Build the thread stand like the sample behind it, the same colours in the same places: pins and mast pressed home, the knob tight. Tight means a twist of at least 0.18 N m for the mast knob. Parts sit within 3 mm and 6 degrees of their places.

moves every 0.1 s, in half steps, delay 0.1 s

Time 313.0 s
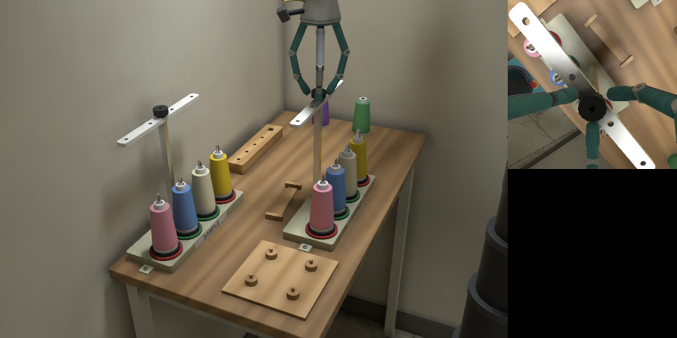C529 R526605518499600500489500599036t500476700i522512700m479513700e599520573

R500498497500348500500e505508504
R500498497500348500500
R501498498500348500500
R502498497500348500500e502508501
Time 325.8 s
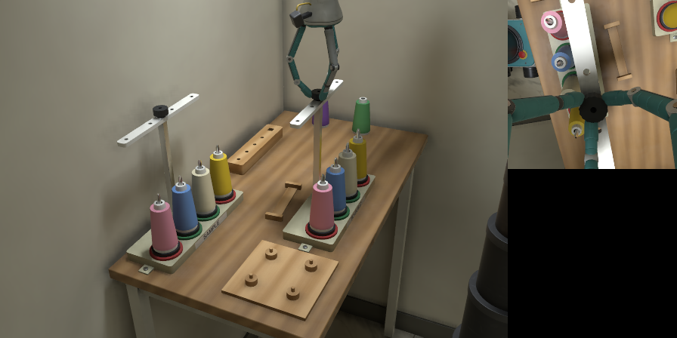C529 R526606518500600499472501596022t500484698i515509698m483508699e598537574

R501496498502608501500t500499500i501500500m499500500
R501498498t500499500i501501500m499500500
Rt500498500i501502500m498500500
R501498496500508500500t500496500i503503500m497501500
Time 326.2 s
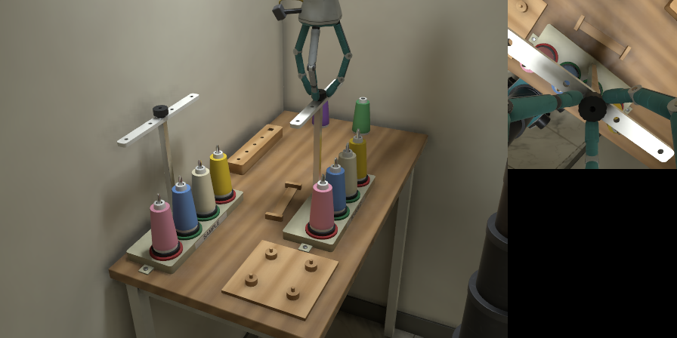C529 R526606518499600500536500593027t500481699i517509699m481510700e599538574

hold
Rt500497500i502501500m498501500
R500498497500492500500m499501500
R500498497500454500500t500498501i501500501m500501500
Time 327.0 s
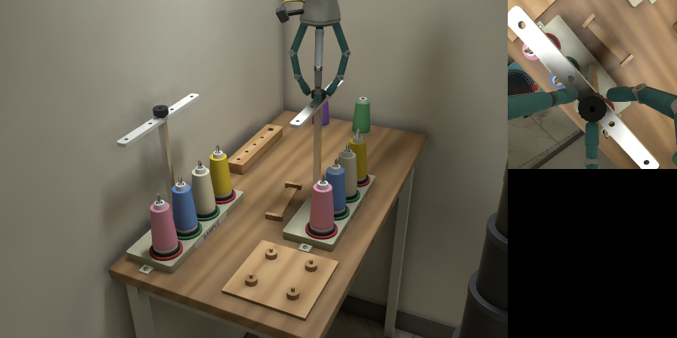C529 R526606518499600499503501600036t500475700i521512700m478512700e599538574

R501498496502346501500
R501498496502346501500
R501498496501346498500
R500498497501346498500
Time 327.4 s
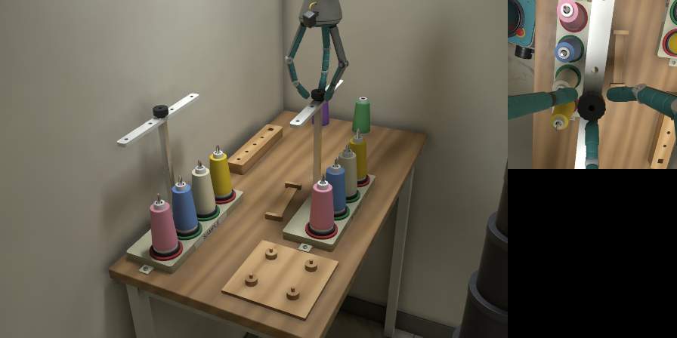C529 R526606518499600500422499562036t500475700i521512700m478512700e599537574

R500498497501346498500
R500498497502346501500e503490502
R501498496502346501500
R502498497502348501500
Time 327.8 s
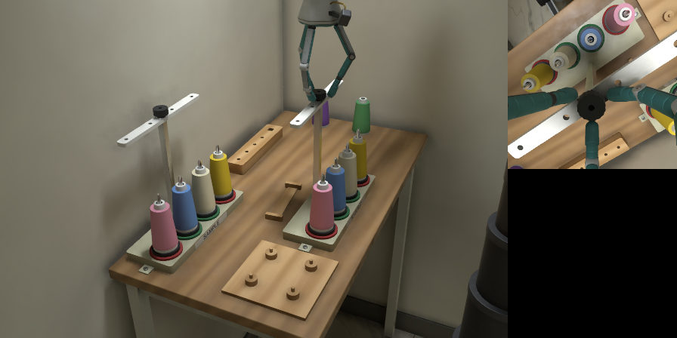C529 R526606518500600500400500494036t500475700i521512700m478512700e598537574

R501498496500348500500
R500498497500346500500
R500498497500346500500e506496502
R500498497500346500500
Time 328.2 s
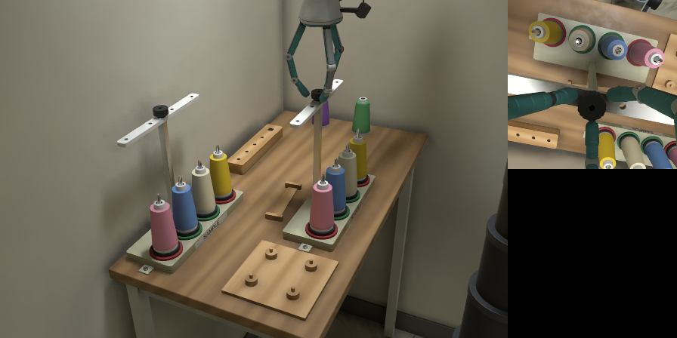C529 R526606518500600500437499422036t500475700i521512700m478512700e599536574

R500498497502346501500
R501498496502346501500
R501498496502346501500
R501498496502346501500e506494502
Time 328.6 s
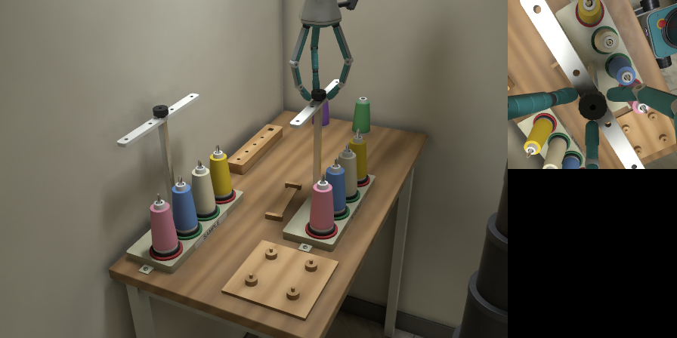C529 R526606518500600499526500403036t500475700i521512700m478512700e599536574

R500498497502346501500
R500498497502346501500
R501500498503348500500
R501498498503348500500
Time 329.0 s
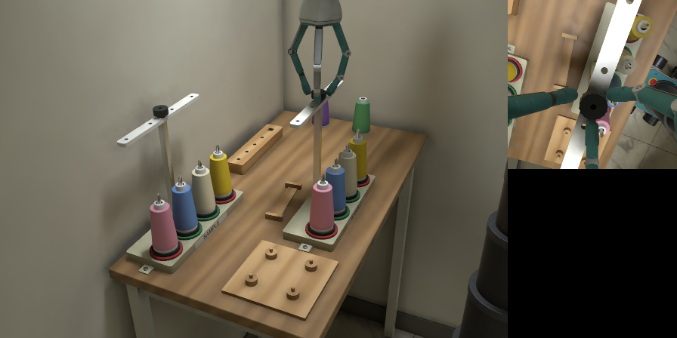C529 R526606518499600500589500455036t500475700i521512700m478512700e599535574

R502498497502346501500t500504500i497499500m503499500
R501498496500346500500t500506500i495497500m505497500
R501498496500354500500t500506500
R500498497500392500500t500506500i496497500m505497500e502492501
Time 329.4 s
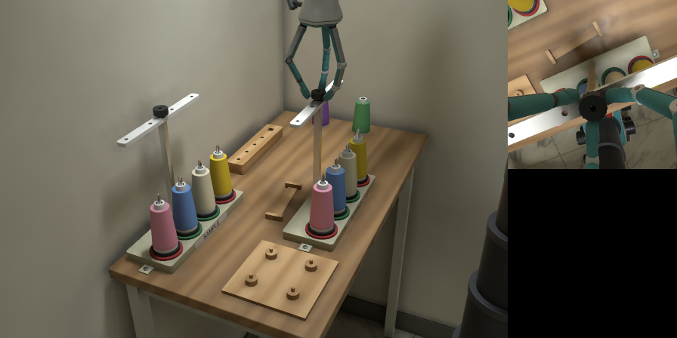C529 R526606518499600500597501526030t500479700i519511700m481511700e599535574

Rt500501500i500499500m505497500
Rt500506498i493496498m508496498
Rt500516494i481489492m521489491
Rt500521492i474486489m526487488
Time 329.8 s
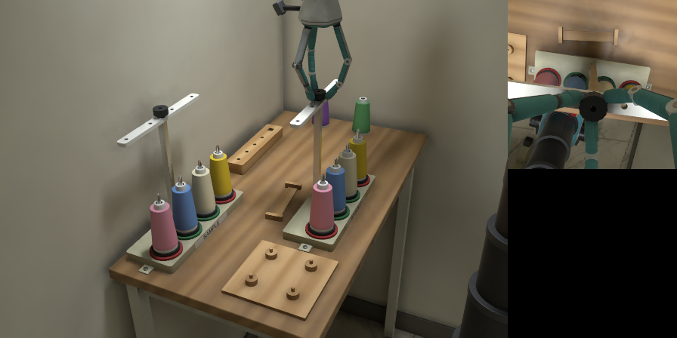C529 R526606518500600500575500566025t500481700i517510700m483509700e598534574

Ri476486490
R502496497500508500500
R502496497500546500500i476487490m526486489
R502496497500590500500m527486488
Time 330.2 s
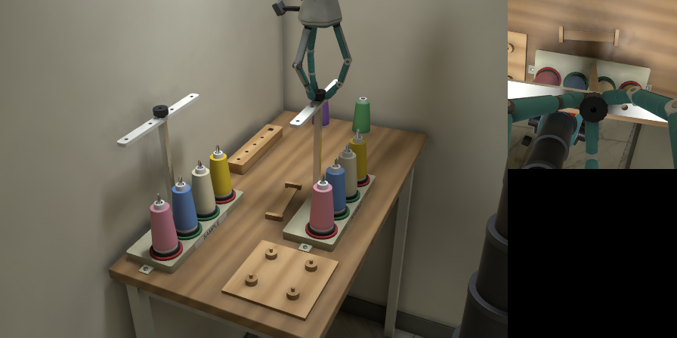C529 R526606518500600500576500565022t500484699i516508699m484509700e599534574

R501496498500626500500t500522492i471486488m529483487
R501496498500644500500i469487487m529482486
R501496498500652500500m529481486
R501496496500654500500t500523491i468487486m530481485e504502501
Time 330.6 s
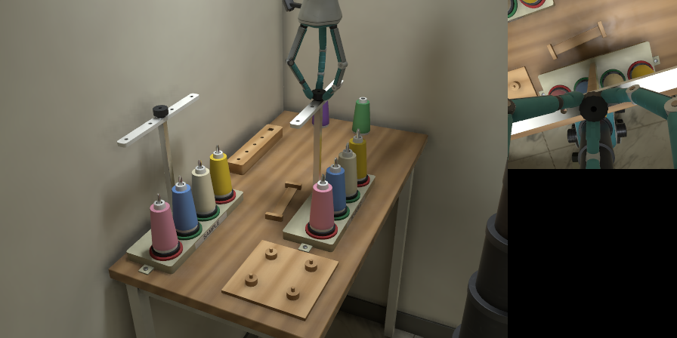C529 R526606518500600500599501516022t500484699i516507699m485510699e599535574

R501496496500654500500t500524491i467487486m531480485
R501496496500654500500i467486485m531480484
R501496496500654500500t500526490i464485484m533479483e500498500
R502496494498654499500
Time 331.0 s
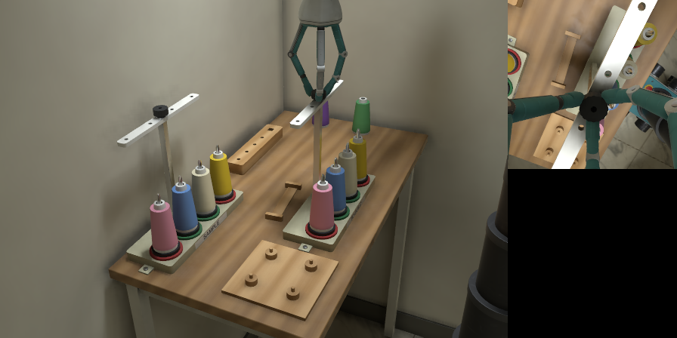C529 R526606518499600500578500438022t500484699i516508699m485509699e599535574

R501496496498654499500m533478483
R499496494498654499500i464486484
R499496494500654500500
R499496494500654500500
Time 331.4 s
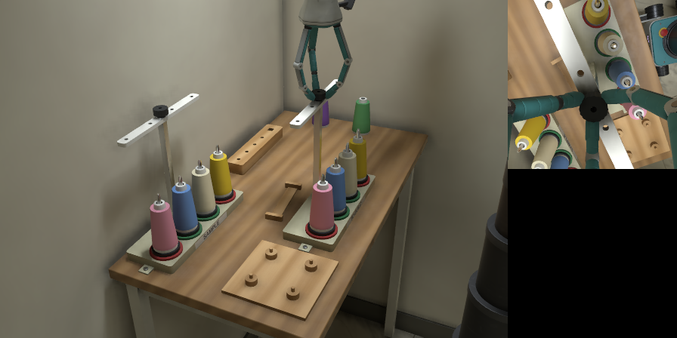C529 R526606518500600500506500400022t500484699i516508699m484509699e599536574

R499496494500654500500e506502502
R498496493500654500500
R496496495500654500500
R496496495500654500500
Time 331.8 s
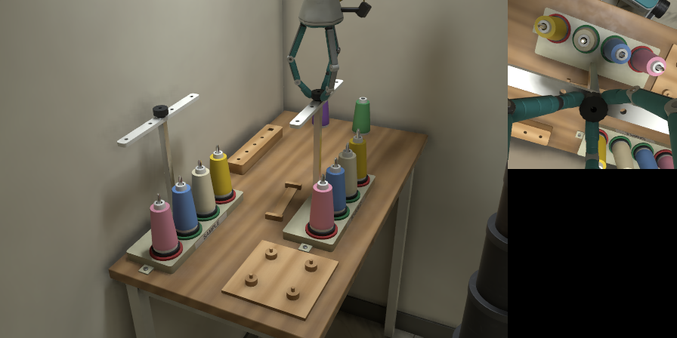C529 R527606518500600500423500436022t500484699i515508699m484509699e598536574

R498496496499654502500e506500502
R497496498499654502500i464487484m534479482
R497496498499654502500
R497496498500654500500
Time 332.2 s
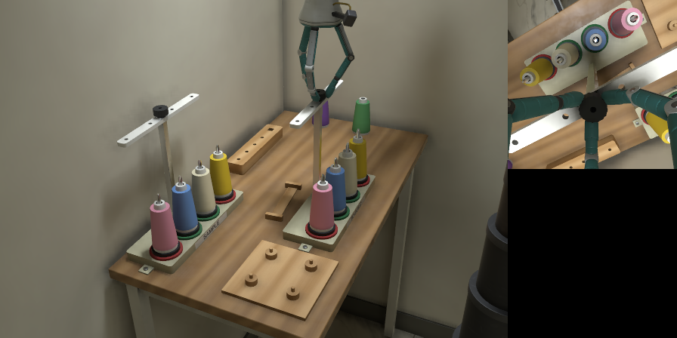C529 R527606518500600500400500504022t500484699i515508699m484508699e598537574

R497496498500654500500
R498496499500654500500
R498496499500654500500i466486484m535481482e506502502
R500496500500654500500t500519493i474489489m528486488
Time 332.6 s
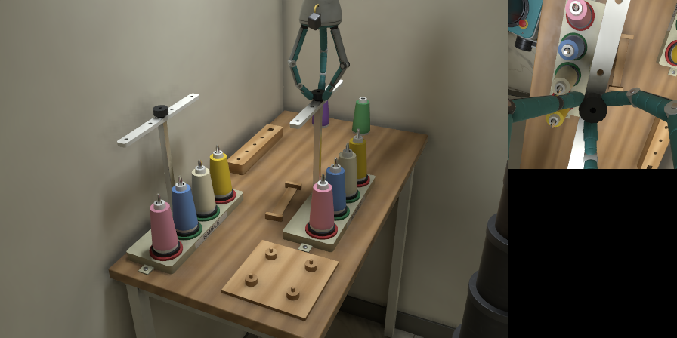C529 R526606517500600500444500583022t500484699i514510699m482508699e598538574

R500496500500654500500t500506498i491496497m510495497
R500496500500646500500t500499500i501500500m499500500
R501496498500608500500t500499500m499500500
Rt500499500i501501500m498500500
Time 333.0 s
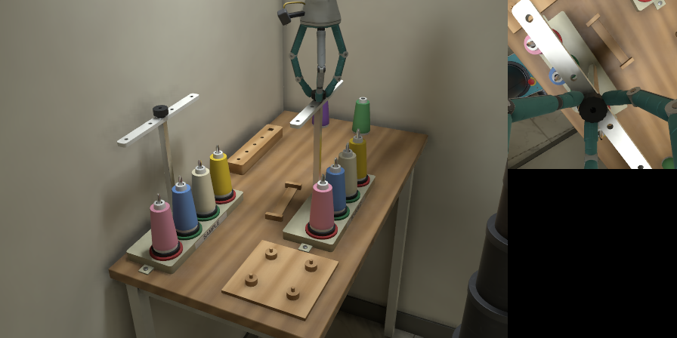C529 R526606518500600500513500599024t500482699i516509699m482509700e598538574

R502498497500526500500t500498500i501502500m498500500
Rt500495500i504504500m496502500
Rt500495500i504503500m498503500
hold
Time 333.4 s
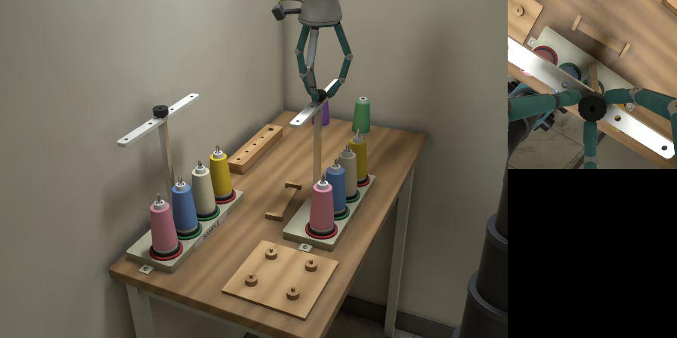C529 R526606518500600500539500592031t500479699i518512699m479510700e599539574

R500498497500492500500i501500500
R500498497500456500500
R500498497500414500500e508494503
R501498496502382501500
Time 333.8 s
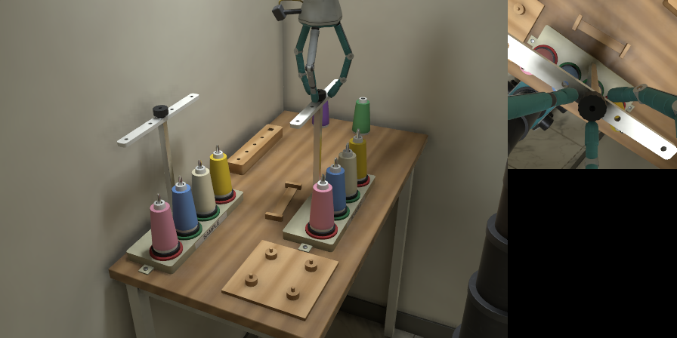C529 R526606518500600500529500596037t500476699i521513699m478512700e599539574

R501498496502364501500
R501498496502358501500
R500498497500356500500e503492502
R500498497500356500500
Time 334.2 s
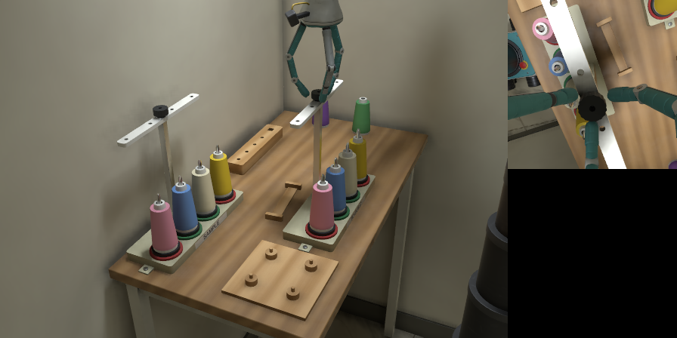C529 R526606518499600500458500591037t500476699i521513699m478512700e599538574

R500498497500356500500
R500496497500356500500
R501498496500356500500
R500498497502356501500e506494502
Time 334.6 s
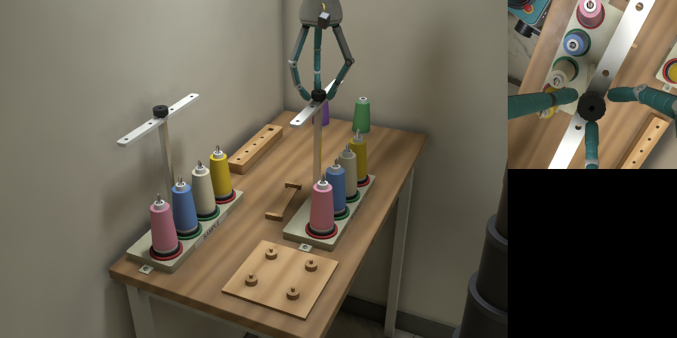C529 R526606518499600499410500544037t500476699i521513699m478512700e599537574

R501498496502356501500
R500498497502356501500
R501498496500356500500
R500498497500356500500
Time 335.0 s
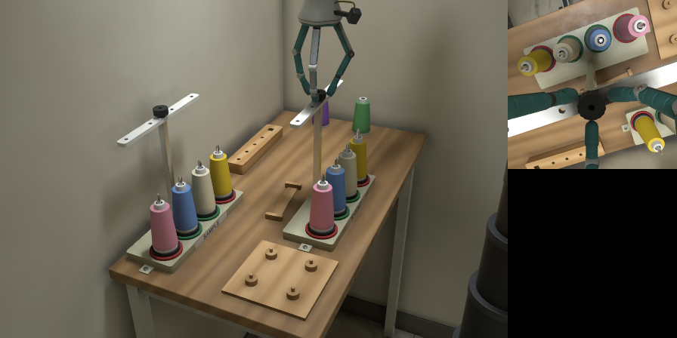C529 R526606518499600499405499468037t500476699i521513699m478512700e599536574

R500498497502356501500e500492500
R500498497502356501500
R501498496502356501500
R501496496502356501500
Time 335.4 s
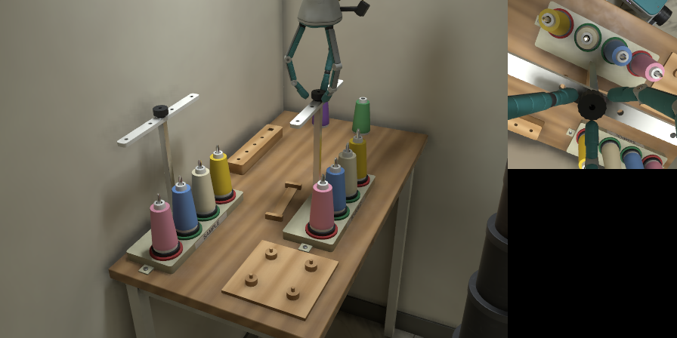C529 R526606518500600499465499406037t500476699i521513699m478512700e599536574

R500498497502356501500
R500498497503356500500e500494500
R500498497503356500500t500502501i498498500m503499500
R500498497500356500500t500504501i496497500m505498500
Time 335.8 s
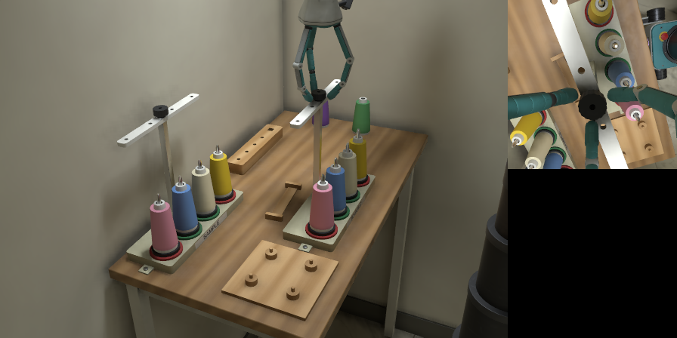C529 R526606518500600500532500405037t500476699i521513699m478512700e598536574

R501498496500362500500t500504500i496497500m505498500
R502498497500398500500t500506500i496497500m505497500
Rt500506500i500499500m505497500
Rt500501500m501499500
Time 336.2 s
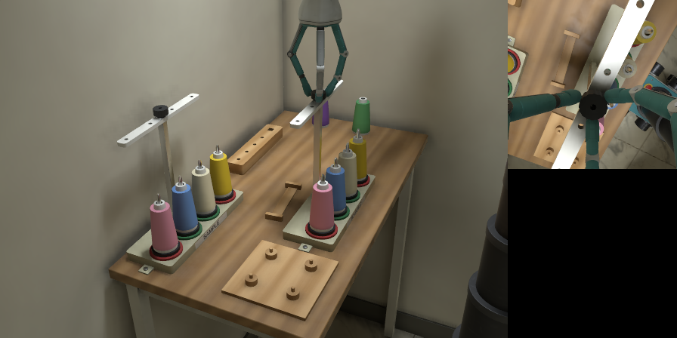C529 R526606518500600500587500451027t500481700i518511700m483510700e598535574

Rt500510496i487491495m513493495
Rt500518493i476485490m524487490
Rt500520492i474485489m526486488
R500498497500506500500t500519493i476485490m525487489
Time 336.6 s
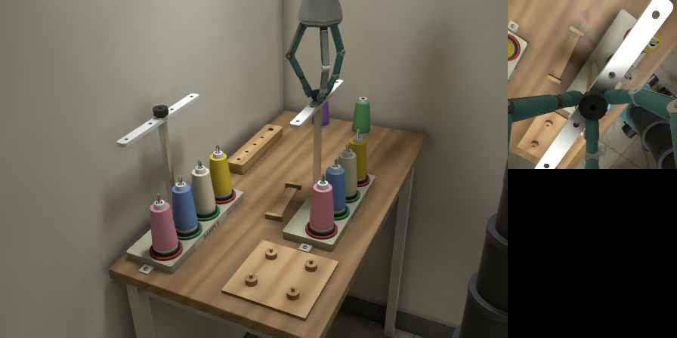C529 R526606518500600500592500460023t500483699i516511699m485509700e598535574

R500498497500540500500i477484490
R500496497500578500500t500518494
R500496497500610500500m524485490
R500496497500626500500
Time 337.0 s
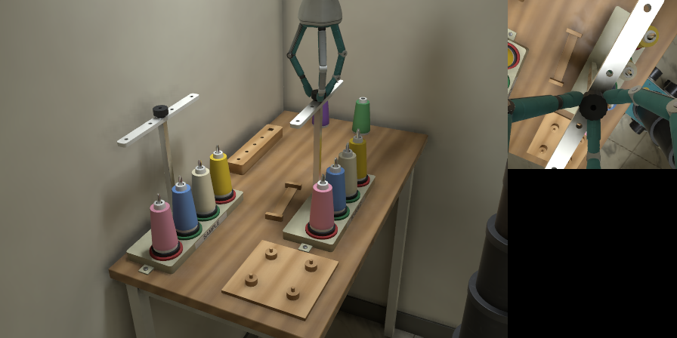C529 R526606518500600500584500446022t500483699i517509699m486510699e598536574

R500498497500630500500i475486490m522484490e506502502
R501498496500632500500
R501498496500632500500
R501498496500634500500
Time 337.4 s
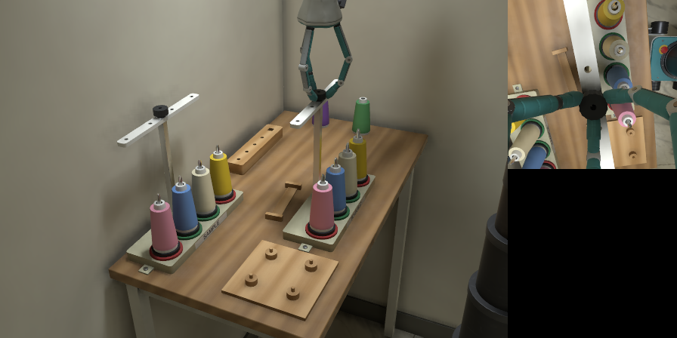C529 R526606518500600500531500405022t500483699i517509699m486510699e598536574

R501496496500634500500e502498501
R501496496500632500500i475487490
R501496496500620500500
R501496496498606499500
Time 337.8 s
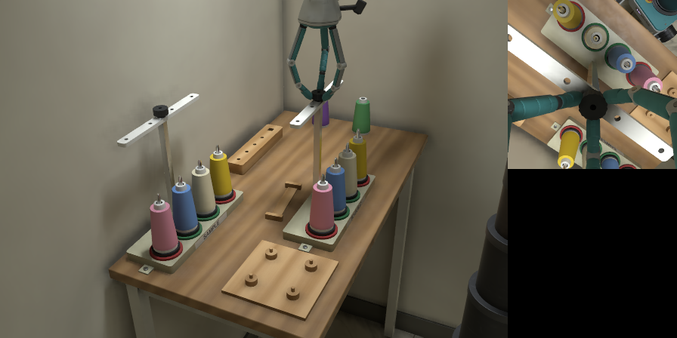C529 R526606518500600500460500408022t500483699i517509699m486509699e598536574

R501496496498596499500t500521492i472485488m526483488
R501498496500592500500t500524491i469483486m529481486
R499496494500590500500t500527489i466482483m532479483
R499496494500590500500i466481484
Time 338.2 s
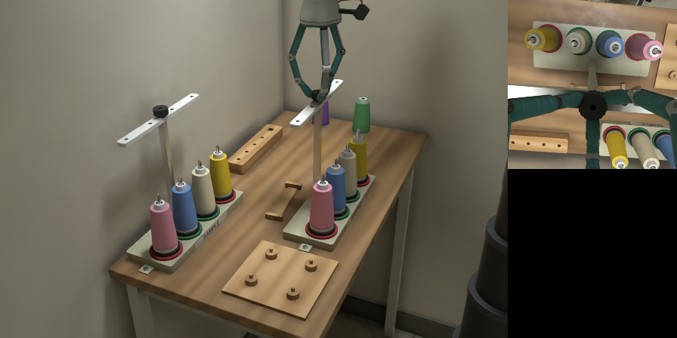C529 R526606518500600499417500444022t500483699i516510699m486509699e598537574

R499496494500588500500
R499496494500588500500t500526490e504496501
R499496494500588500500
R499496494500590500500
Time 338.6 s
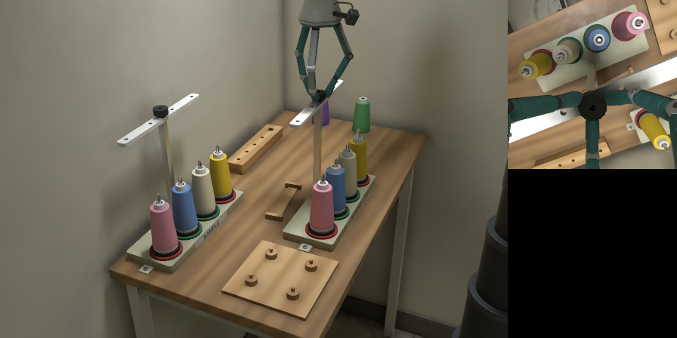C529 R526606518500600500400500495022t500483699i515510699m485509699e598537574

R499496494500590500500
R499496494500590500500
R499496494500588500500
R499496494500588500500
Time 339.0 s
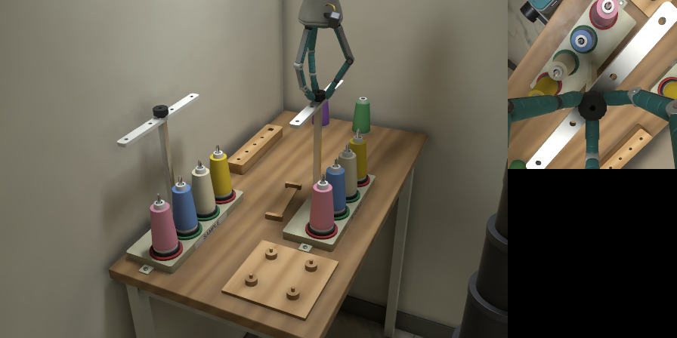C529 R526606518500600500407500537022t500483699i515510699m485508699e598537574

R498496496500588500500
R498496496500590500500e508500503
R498496496500590500500
R498496496500590500500
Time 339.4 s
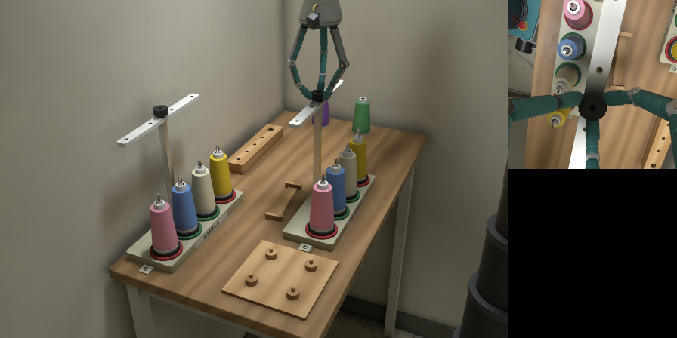C529 R527606518500600500435500576022t500483699i515510699m485509699e598538574

R498496496500590500500
R498496496500590500500
R498496496500590500500
R498496496500588500500m531476483e509498505
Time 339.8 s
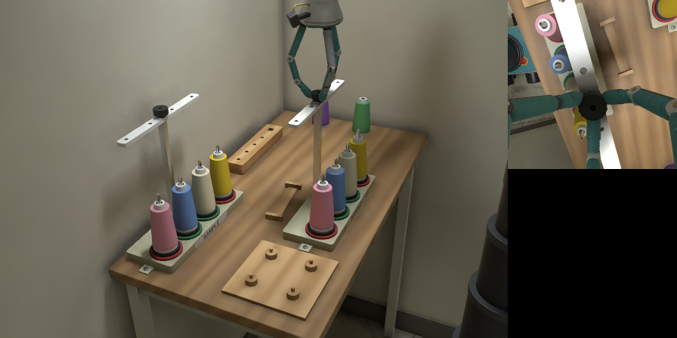C529 R527606518500600500478500598022t500483699i516509699m486510699e598538574

R496496495502588501500
R495496496502586501500i464484484m528474484
R495496496502564501500i463486484m527473484
Ri462488484m526471484
